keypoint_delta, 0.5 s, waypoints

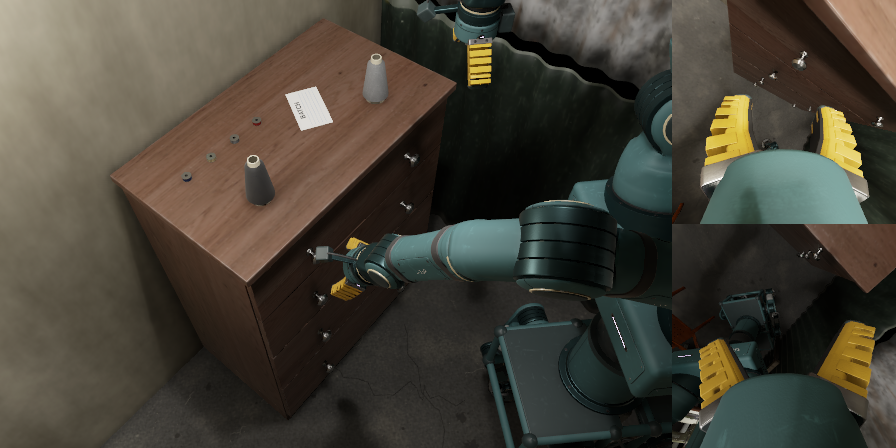R 208 684 836, 0 100 0, -8 0 100, 87. L -12 952 585, -37 82 44, 34 -32 88, 61. Camera 1119, -3 81 59, 100 4 0

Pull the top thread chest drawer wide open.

R500500500 L451634567498438542461444577
